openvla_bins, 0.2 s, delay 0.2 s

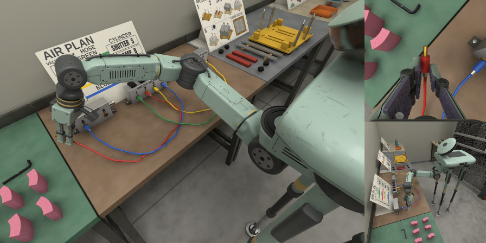R -381 52 642, -37 74 56, 9 -58 81, 13. Base. Camera 608, -2 -67 -74

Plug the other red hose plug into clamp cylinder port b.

140 116 139 111 142 143 1 128 128 128
